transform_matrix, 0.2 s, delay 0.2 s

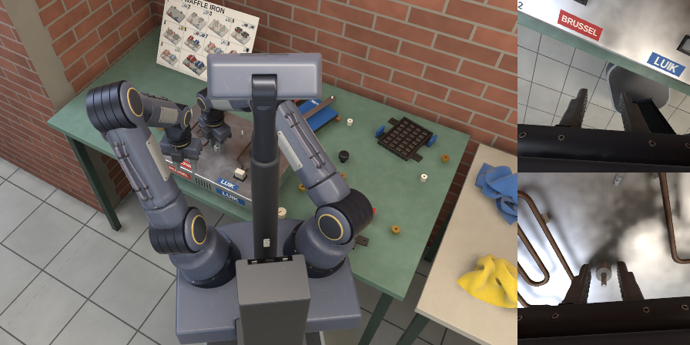R 517 111 905, 0 0 -100, -77 -63 0, 34. L 371 204 987, 0 0 -100, -31 -95 0, 42. Base. Camera -532 51 2096, 61 -5 -79, -9 -100 -1
right matrix: 0.633 -0.774 0.000 0.517 -0.774 -0.633 0.001 0.111 -0.001 -0.001 -1.000 0.905; gripper: 0.034
left matrix: 0.952 -0.305 0.001 0.371 -0.305 -0.952 0.000 0.204 0.001 -0.001 -1.000 0.987; gripper: 0.042
base: 0.000 0.000 0.000

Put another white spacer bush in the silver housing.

right matrix: 0.633 -0.774 0.001 0.516 -0.774 -0.633 0.002 0.110 -0.001 -0.002 -1.000 0.949
